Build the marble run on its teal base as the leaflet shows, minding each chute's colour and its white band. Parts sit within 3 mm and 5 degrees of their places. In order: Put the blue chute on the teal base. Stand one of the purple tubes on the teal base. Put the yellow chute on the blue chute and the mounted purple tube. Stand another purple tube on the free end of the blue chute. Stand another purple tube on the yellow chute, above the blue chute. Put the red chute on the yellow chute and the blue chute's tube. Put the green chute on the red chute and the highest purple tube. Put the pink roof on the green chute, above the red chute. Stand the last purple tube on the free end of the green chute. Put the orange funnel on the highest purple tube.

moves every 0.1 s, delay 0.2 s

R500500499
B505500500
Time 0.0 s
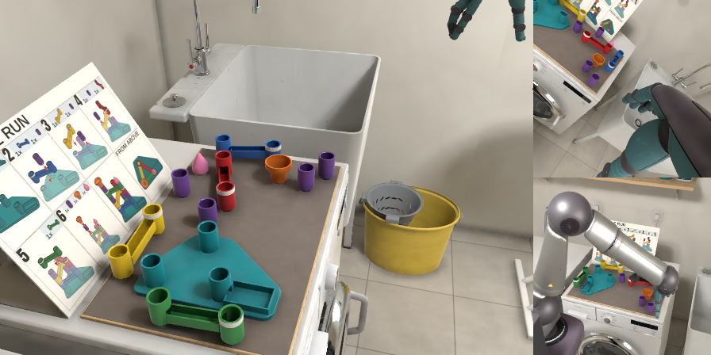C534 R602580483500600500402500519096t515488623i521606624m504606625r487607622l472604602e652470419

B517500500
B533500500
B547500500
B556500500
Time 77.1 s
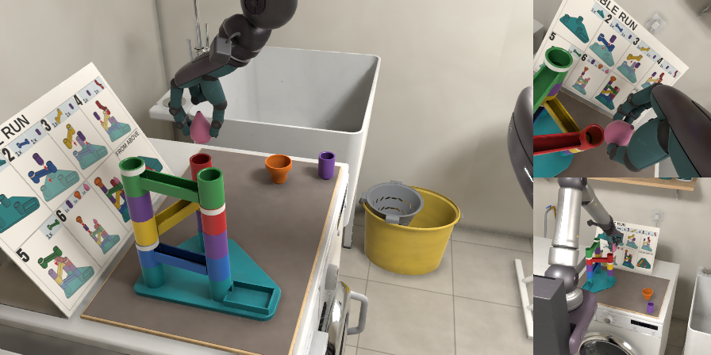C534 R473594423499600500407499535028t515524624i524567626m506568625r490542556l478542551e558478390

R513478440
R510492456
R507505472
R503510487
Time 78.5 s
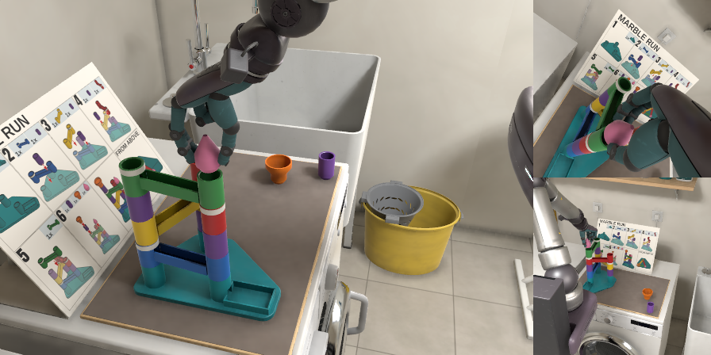C534 R478588395500600500406500535028t515524624i524567626m506568625r490542556l478542551e568477367

R501499501
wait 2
R501503502499501501500
R501506503497501502500
R502509503m500488495r500501500
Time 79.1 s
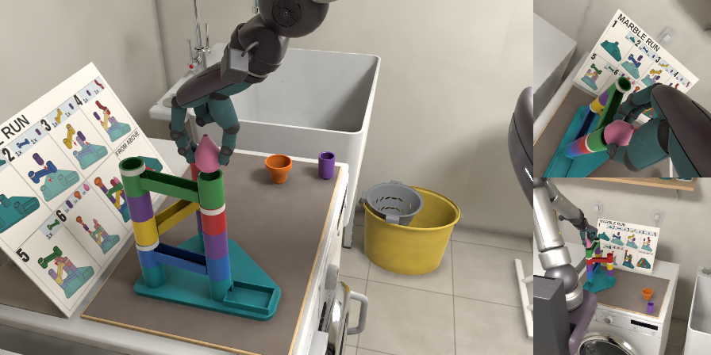C534 R478588395500600500406499535028t515524624i524567626m506568625r490542556l478542551e568477367

R501508503498500502500
R502508502
R502508501
R502508501
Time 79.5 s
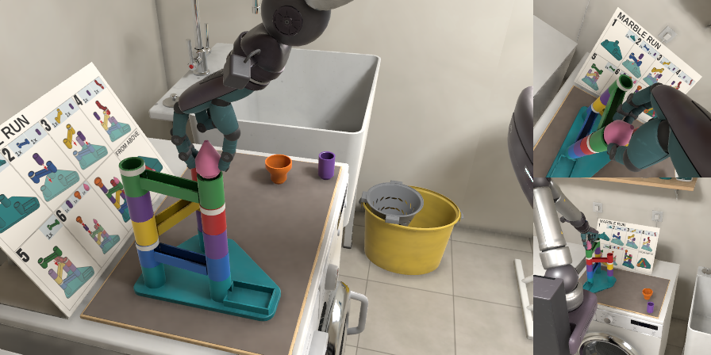C534 R478591396497600498407498536028t515524624i524567626m506568625r490543556l478542551e565477371

R502508501
R502507500
R502507500
R502504501
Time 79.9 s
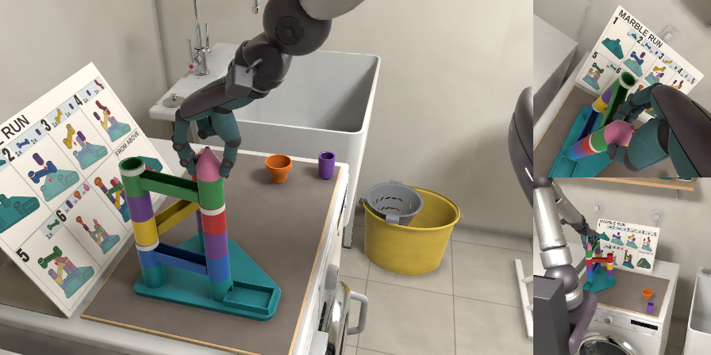C534 R478593396497600497407498536028t515524624i524567626m506568625r490543556l478542551e564478372

R502501501
R501500501
hold
hold
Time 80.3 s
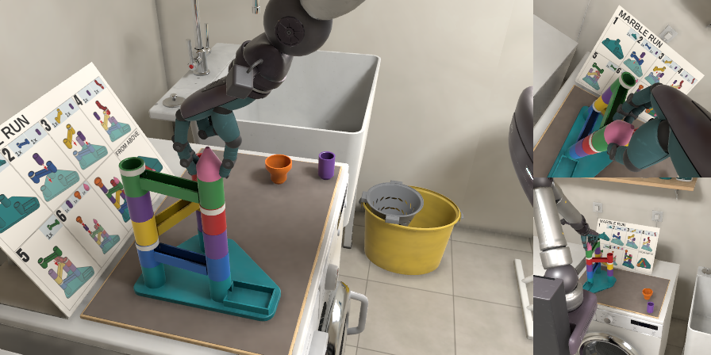C534 R478593396497600497407498536028t515524624i524567626m506568625r490543556l478542551e564478372

hold
R502500501t501513497i499493498m500494498
Rt500499500i500499500m500499500
R502499501t500498500i500502500m500502500
Rt500496500i500504500m500504500
R502498500t500491500i500512500m500511500r500499502l500499501
R502495501t501489500i500514500m500513500r500498504l501497503
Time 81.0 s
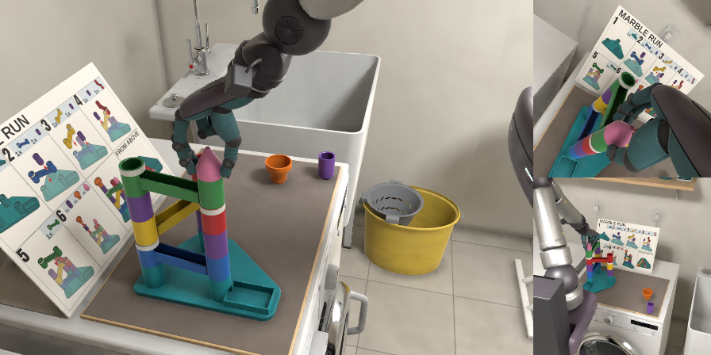C534 R478593396497600498407498536031t514522624i524568626m506569625r490543556l478542551e564478372

R502482502t501493500i500509500m500508500r500499503l501498505
R505471507r500499506
R514480522l500500502
R524501538r500499505l500501503
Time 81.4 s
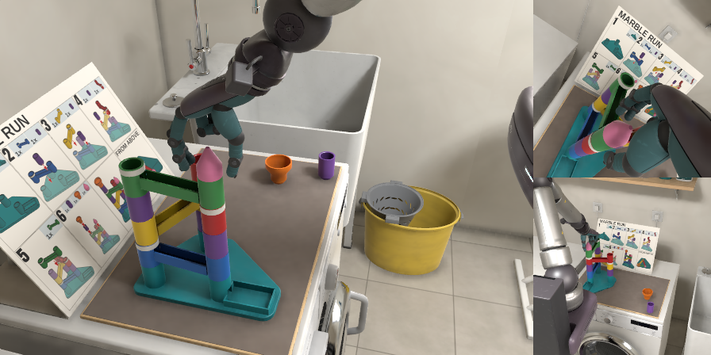C534 R478592396497600498407498536054t515512624i524581626m506581625r490541559l478539554e565477371

R529519549r500500502
R529524550501500499500r500500502l501500502
R529525548
R530526548t500501500l500500501
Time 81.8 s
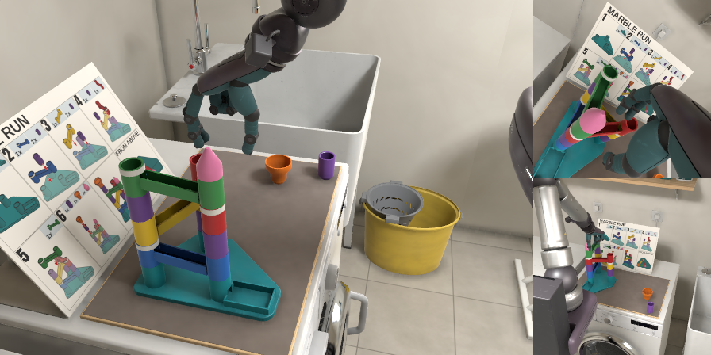C534 R484589406497600498407498536055t515511624i524581626m506581625r490540565l478540558e569473382

R532529551l500500501e497506564
R534531556
R536533559
R538535562
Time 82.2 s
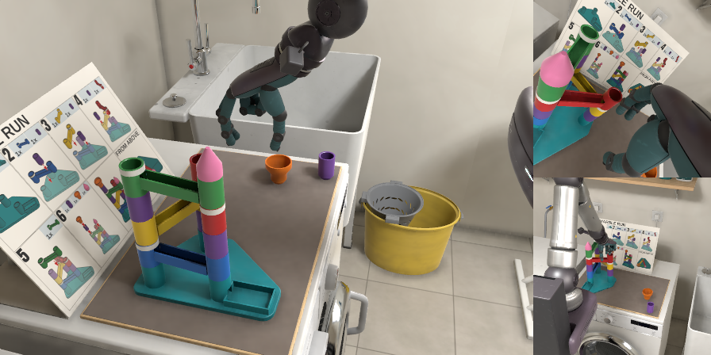C534 R496600425498600499407499536054t515512624i524581626m506581625r490540566l478540559e567474408

R539536563500501500500
R540536563
R539536563501500499500
R539536563
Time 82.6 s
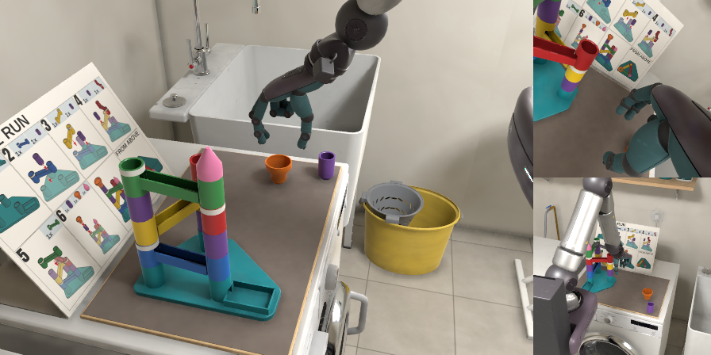C534 R507611443498600499407499536054t515512624i524581626m506581625r490540566l478540559e569479427

R539536563
R538535560
R536534556
R528532544
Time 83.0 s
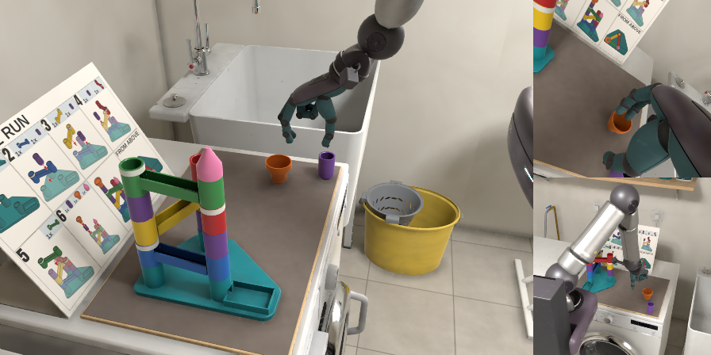C534 R520623465499600499407500536054t515512624i524581626m506581625r490540566l478540559e578490450

R518530528
R509524513
R504514504
hold
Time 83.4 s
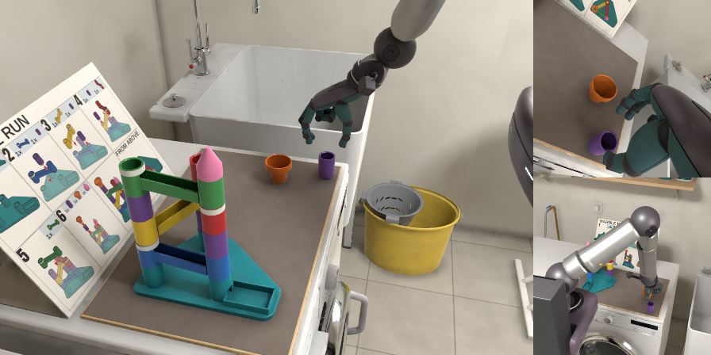C534 R530635482499600499407500536054t515512624i524581626m506581625r490540566l478540559e590503465

hold
hold
hold
hold
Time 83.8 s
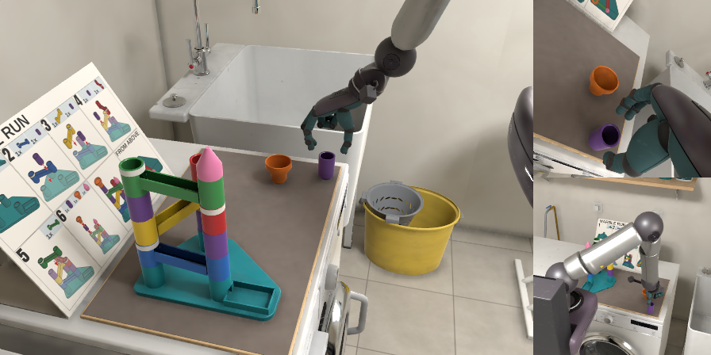C534 R531639483499600499407500536054t515512624i524581626m506581625r490540566l478540559e590506467

hold
R501499498
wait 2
R500499499
hold
R500500499t500505500i500495500m500495501
R501506499501500499500
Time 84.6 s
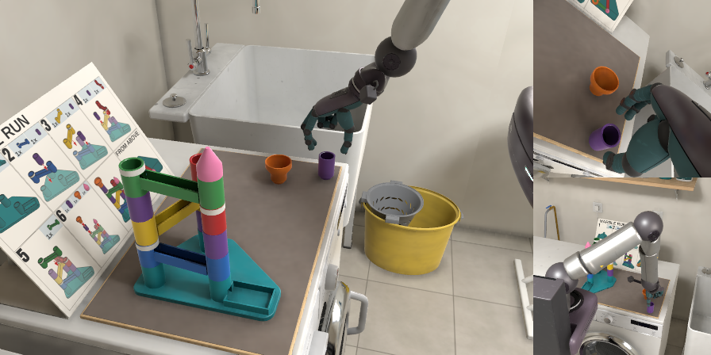C534 R531639483499600499407500536054t515512624i524581626m506581625r490540566l478540559e590506467

R501514499t500505500i500494500m500495500
R500520499t500504500i500494500m500494500
R500521499t500504500i500494500m500494500
R501518499t500504500i500494500m500495500
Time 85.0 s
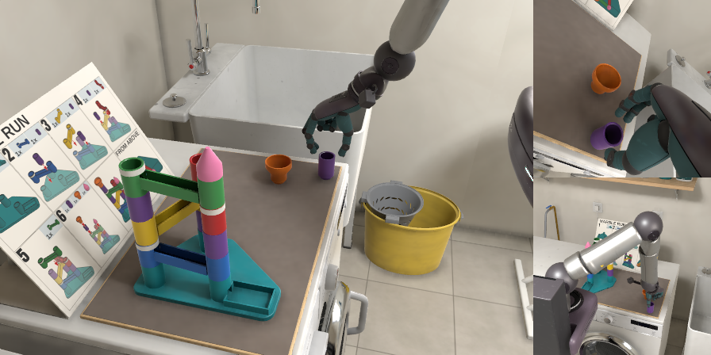C534 R531642483500600500407500536043t515517624i524576626m506576626r490540566l478540559e588507467

R501512499t499504500i500493500m500494500
R501506500t499504500i500493500m500494500
R501502499t500504500i500493500m500494500
R501501499t501506499i499497499m500498499
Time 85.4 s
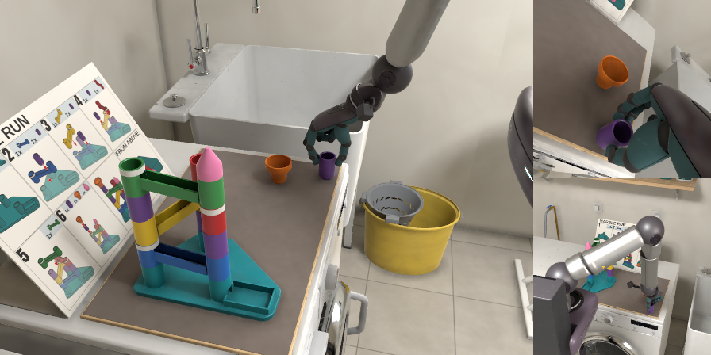C534 R531648483500600500407500536031t515521625i524568626m506569626r490540566l478540559e584512469

Rt502517496i498493497m500494497r500500498l501500498
Rt503527492i498489496m499490495r500500497
Rt503528492i498486496m499488495l501500497
Rt502527491i498485495m500487495r500500497
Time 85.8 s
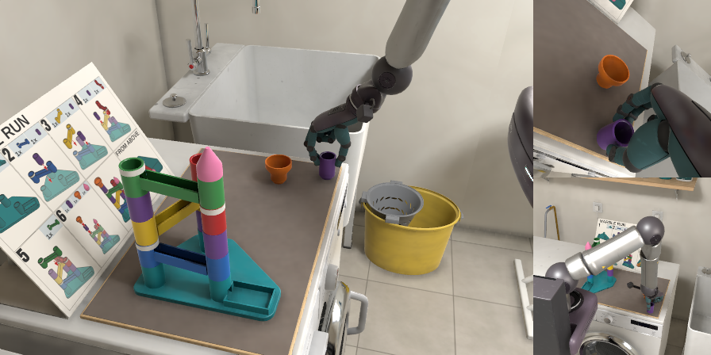C534 R531648483500600500407500536028t515523624i524566625m506567625r490540565l479540558e584513470

Rm500487495r500500497l500500498
Rr500500497l500500498
Rr500500497l500500498
hold
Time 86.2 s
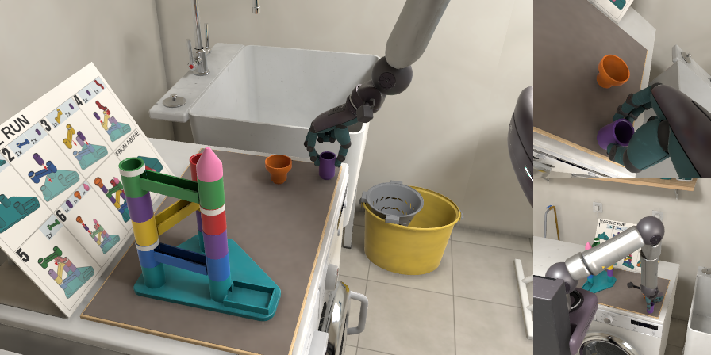C534 R531648483500600500407500536027t515524624i524565625m506566625r490540561l479540555e584513470

R501491499t503527492r500501497l500501498
R501477499
R498458496
R492441492r500501499l500501499
R482436481
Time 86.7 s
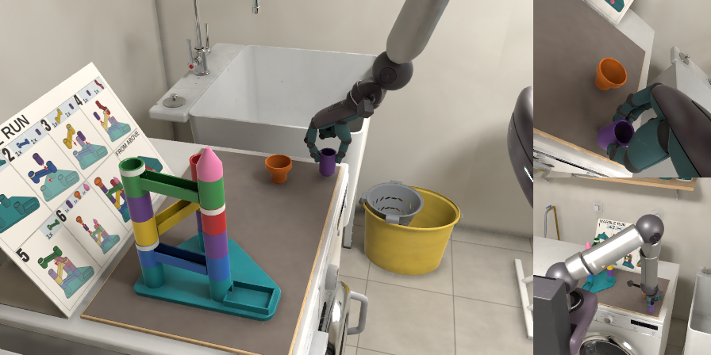C534 R531642483500600500407500536027t515524624i524565625m506566625r490541558l478541552e586507467

R472439471
R462449460r499501499l500500499
R455458454
R451465451
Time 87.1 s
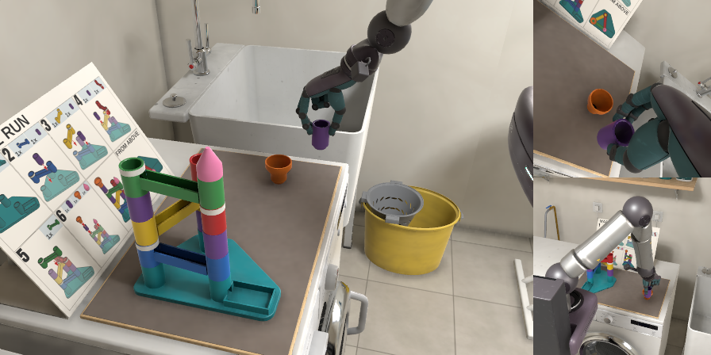C534 R522621474500600500407500536027t515524624i524565625m506566625r490542557l478542551e585490454

R450468449
R449470449
R449470449
R450470449
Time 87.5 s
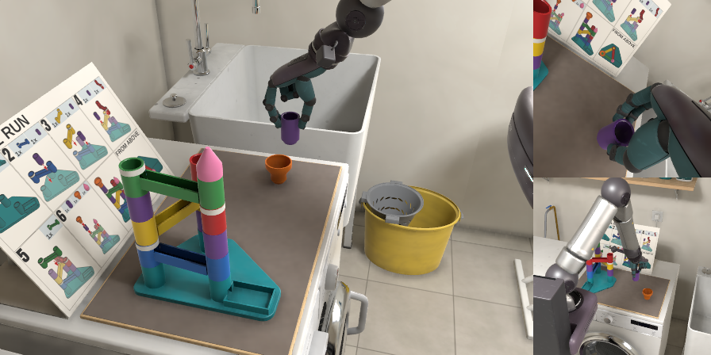C534 R504610458500600500407500536027t515524624i524565625m506566625r489542556l478541551e572481434

R450469449
R450469449
R449469449
R449470449
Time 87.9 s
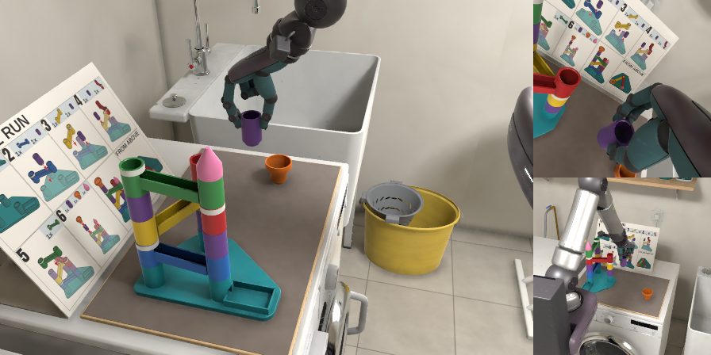C534 R489601442500600500407500536027t515524624i524565625m506566625r489542556l478541551e565478419

R449470449
R450470449
R450470450
R452472452
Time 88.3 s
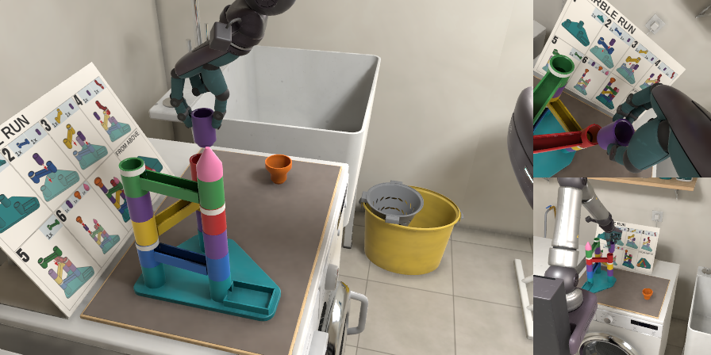C534 R468589422500600500407500536027t515524624i524565625m506566625r489542556l478541551e558478397

R455474456
R464484464
R476499476
R488508487
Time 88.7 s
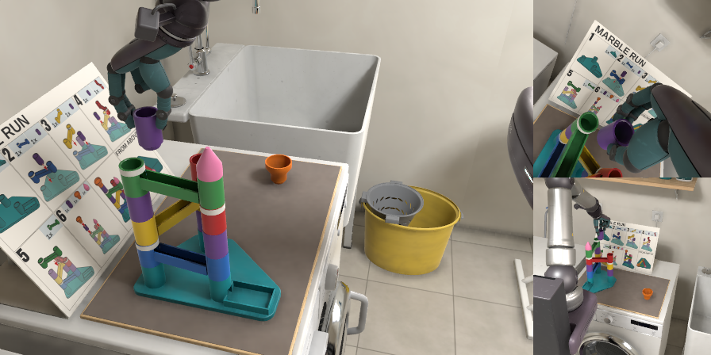C534 R452580407501600500407500536027t515524624i524565625m506566625r489542556l478541551e553482386

R496508496
hold
R501500501
hold
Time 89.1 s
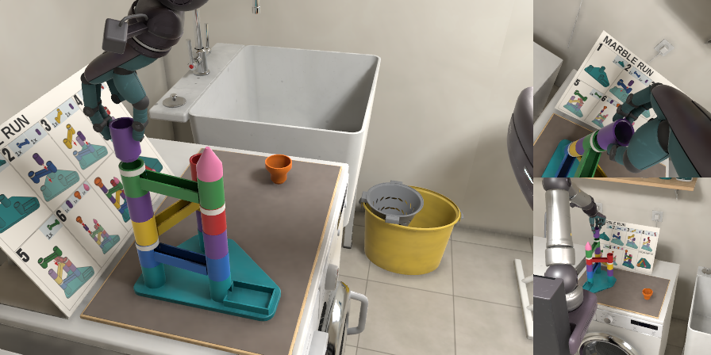C534 R448583403500600500407500536027t515524624i524565625m506566625r489542556l478541551e550485384

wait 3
R502499502
hold
R502499502
hold
hold
